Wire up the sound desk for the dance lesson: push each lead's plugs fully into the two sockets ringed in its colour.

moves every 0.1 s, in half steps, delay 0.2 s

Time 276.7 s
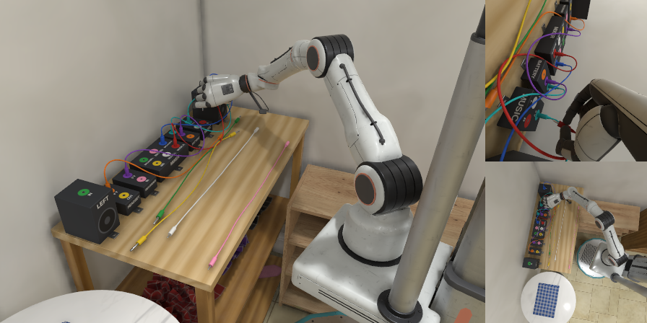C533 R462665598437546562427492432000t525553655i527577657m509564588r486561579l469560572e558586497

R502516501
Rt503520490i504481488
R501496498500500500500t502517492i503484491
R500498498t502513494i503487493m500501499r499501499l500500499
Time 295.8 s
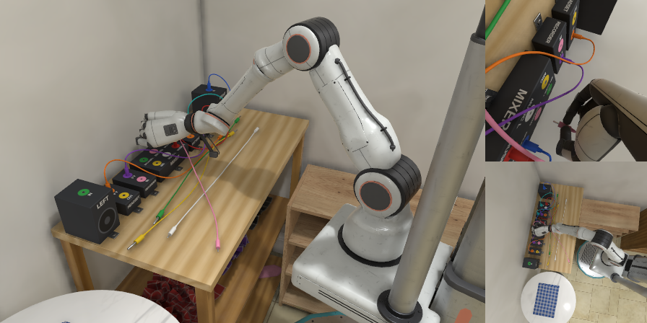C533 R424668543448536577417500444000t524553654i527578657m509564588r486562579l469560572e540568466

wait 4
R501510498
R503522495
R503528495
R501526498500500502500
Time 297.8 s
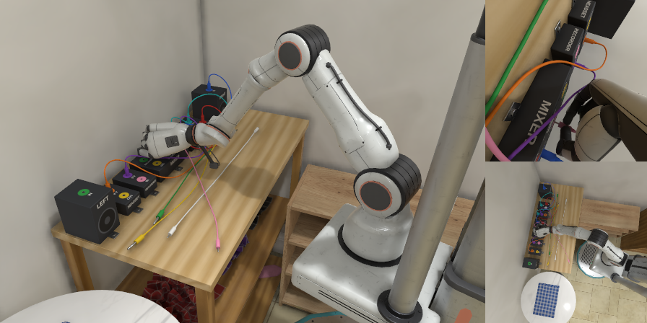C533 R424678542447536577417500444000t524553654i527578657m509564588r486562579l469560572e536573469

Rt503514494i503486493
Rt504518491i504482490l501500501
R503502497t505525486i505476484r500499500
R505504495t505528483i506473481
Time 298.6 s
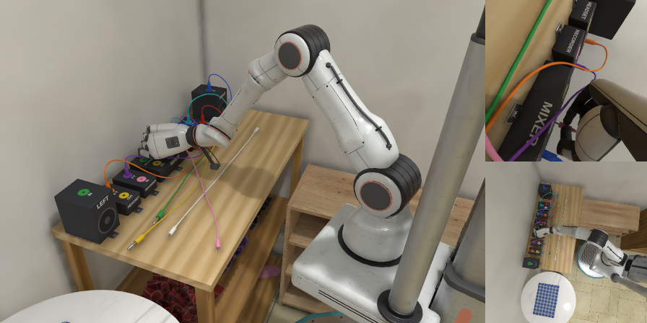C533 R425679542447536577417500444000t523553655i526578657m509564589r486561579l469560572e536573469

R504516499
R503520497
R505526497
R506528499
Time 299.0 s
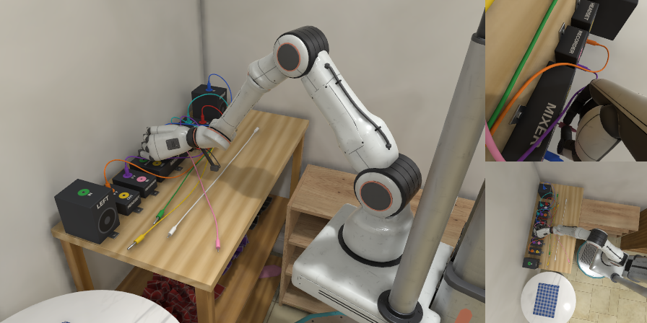C533 R425680542447535577418499443000t522554655i526578658m509564589r486562580l469560572e536574470

hold
Ri507471480
R504516499
hold
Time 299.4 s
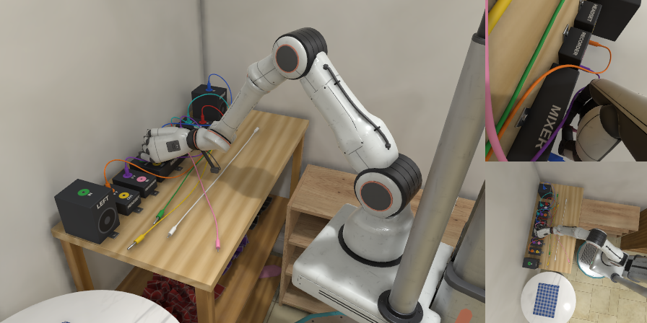C533 R425682542447535577418499443000t520554655i526578658m509564589r486562580l469560572e535575470

R504514499
R504508499
R501500498
R501498498
R501496498
R502496500
Rt507527484i506473481r499500499
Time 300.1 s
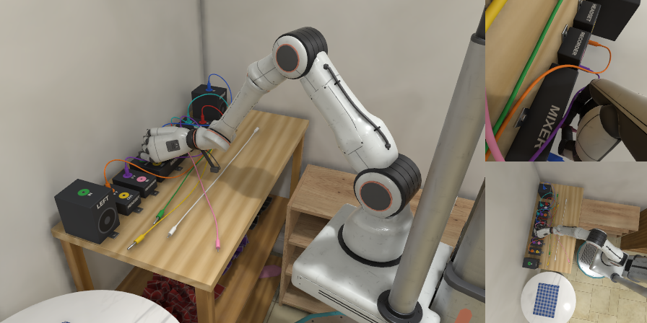C533 R425681542447536577417500444000t521554655i526578658m509564589r486562580l469560572e535574470

Rt506523487i505476484m500501498r499501498l500500499
Rt505519490i504480488m500501497r499501497l499501497
Rt505517491i503482489l500501498
Rt504511494i502489492m500499503r500499502l501499502
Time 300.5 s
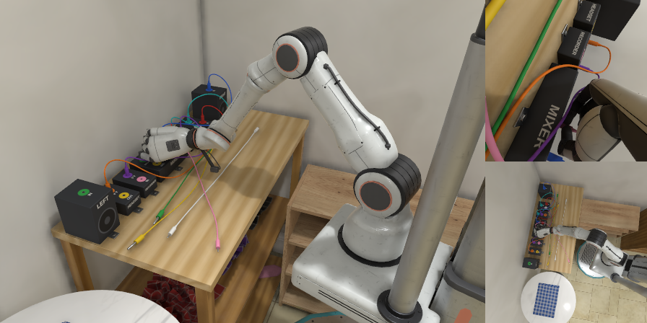C533 R425681542447536577417500444000t521554655i526578658m509564589r485562579l469560572e535574470

Rt502501497i499500496m499500509r501496506l502495506
R502502500t501493500i498508498m499498511r500496510l502495513
Rt502492500i498510499m500498514
Rt501491501i498510501r500499505
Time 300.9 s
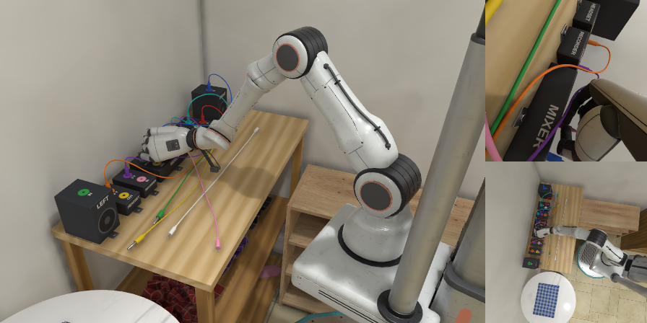C533 R425681542447536577417499444000t523553655i527578657m509564590r486560580l469558573e535574470

Rt500497500i498504500m500500507r500500503
Rr500500503l501500502
Ri500499500r500500503
Ri500498500r500500503
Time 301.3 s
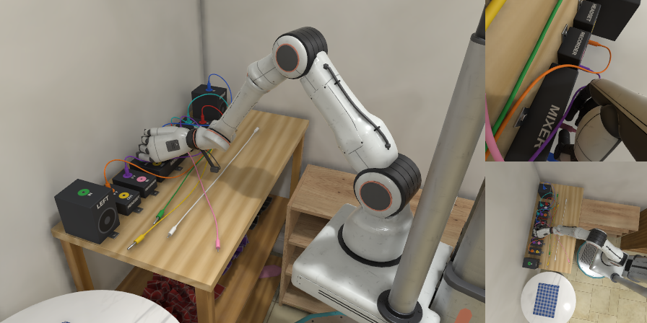C533 R425681542447536577417500444009t524545655i525589657m509562604r486558589l469555583e535574470

R503496497r500500503
R511486485498500500500i500499500r500499502
R519474469494500499500
R523462458482504500500
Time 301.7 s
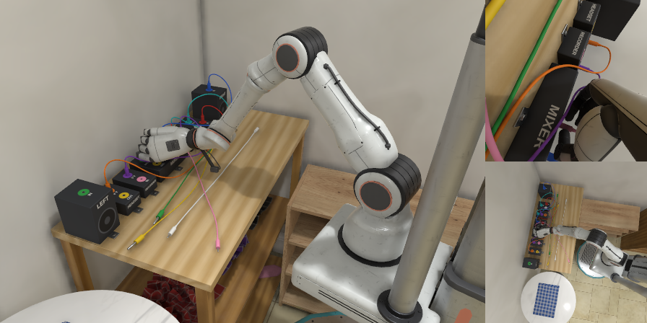C533 R425681542447536577417500444008t524545654i525588657m509562605r486558593l470555585e535574470

R524460451467506499500
R527464447454508498500
R528472444450510497500
R530484444448512498500
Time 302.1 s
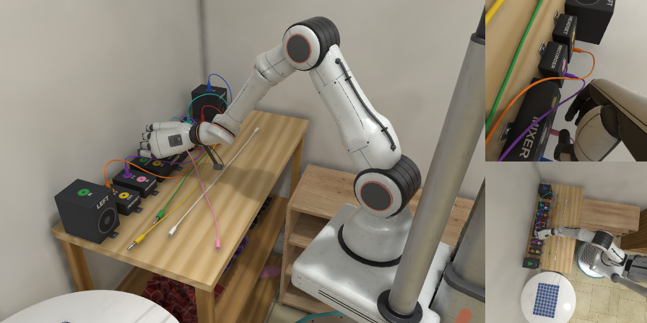C533 R429675533449546572416492446008t524545654i525588657m509562605r486557594l470555585e541566464

R528496444448514498500
R528504444448514498500
R528510444446514498500
R526514445448516496500
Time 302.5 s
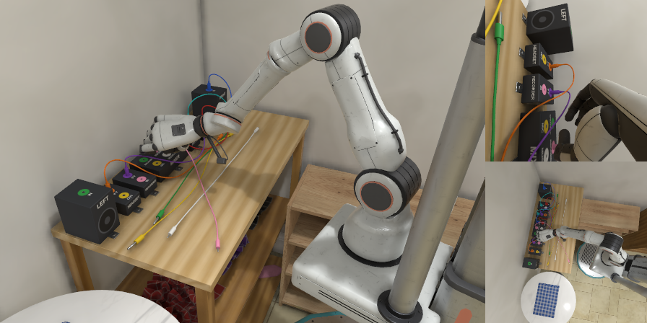C533 R435673520455571555412475459008t524545654i525588657m509562605r486557594l470555585e549559457

R526516445449518493500
R528516442449518493500
R531516439449520491500
R533516437448520489500
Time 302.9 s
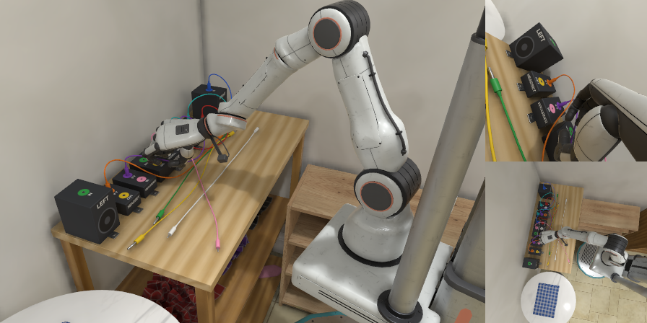C533 R441677507463588528407467482008t524545654i525588657m509562605r486557594l470555585e552557454

R532518435450520489500
R527518440452524489500
R516518447454526486500
R503518460460524487500
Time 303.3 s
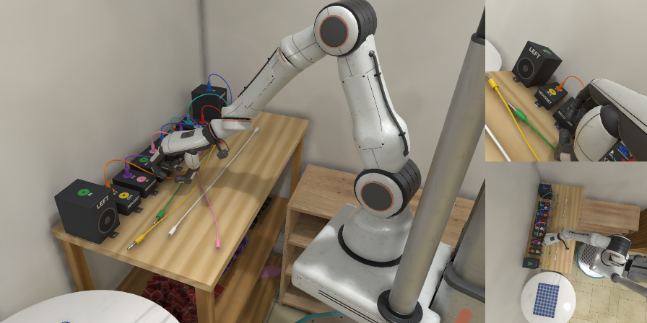C533 R448682492471596498405471509008t524545654i525588657m509562605r486557594l470555585e554555451

R494518473466524487500
R485514481473524490500
R482512484477522491500
R482516484482518492500
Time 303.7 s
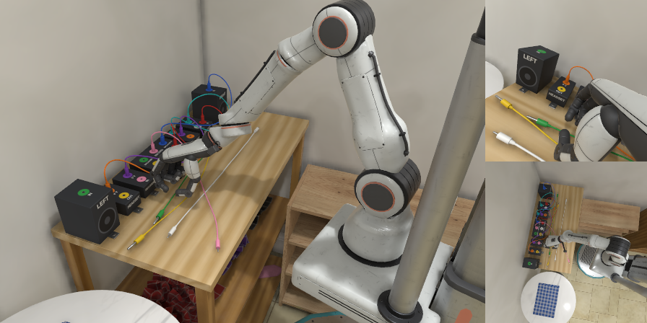C533 R449686481478594472407489536008t524545654i525588657m509562605r486557594l470555585e552556451

R485516487488514494500
R490508492496508499500
hold
hold
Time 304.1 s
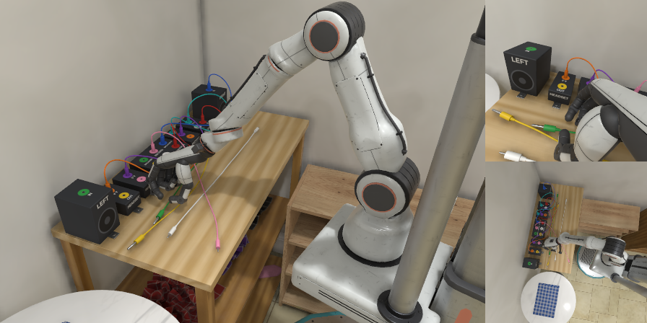C533 R446689477479591464412498547008t524545654i525588657m509562605r486557594l470555585e548557451

hold
hold
R495502489
R490506476500498500500
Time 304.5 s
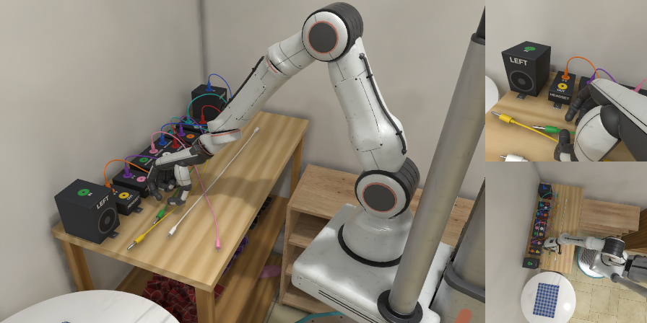C533 R445690477478591464412498548008t524545654i525588657m509562605r486557594l470555585e548558451

R488508468500496500500
R487506472500496500500
R494512483
R499518494
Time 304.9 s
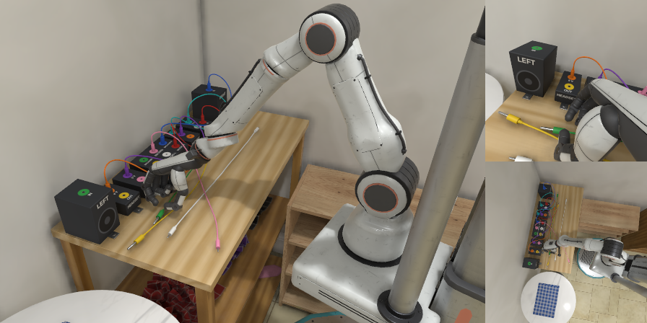C533 R443692472479591464412498547008t524545654i525588657m509562605r486557594l470555585e546558450

R502520500
R502516501
R502514501
R504512499
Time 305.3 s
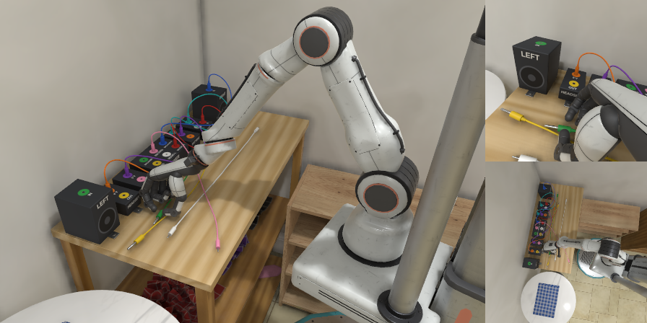C533 R442696471480591464411499546008t524545654i525588657m509562605r486557594l470555585e543560451

hold
hold
hold
Rt500503501i501495500
R502500500
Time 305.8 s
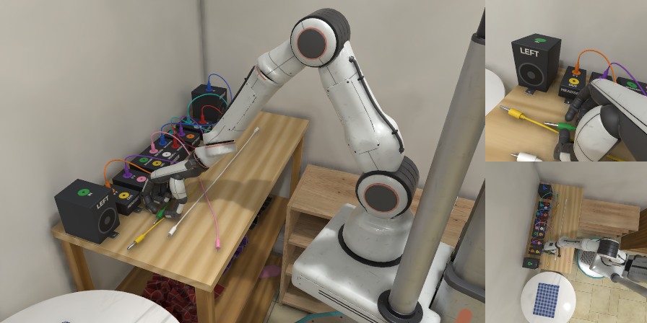C533 R442697471480591464411499546008t525546654i525588657m509562605r486557594l470555585e542561452

Rt499498501i500495500
R500500500i500495500
Ri500495500
Ri501494500
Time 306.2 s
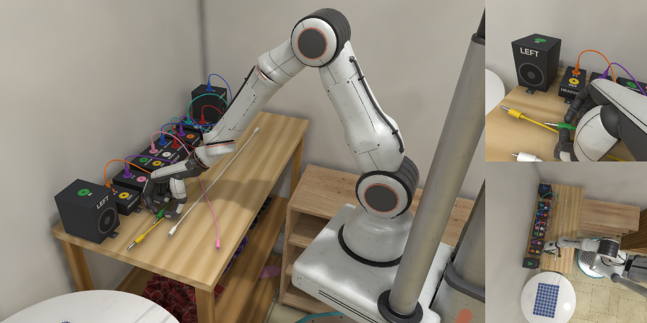C533 R442697471480591464411499546004t525547654i525583657m509562605r486557594l470555585e542561452

Ri501494499
Ri501494499
Ri500494499
Rt500505500i501496498m500500499r500500499l500500498
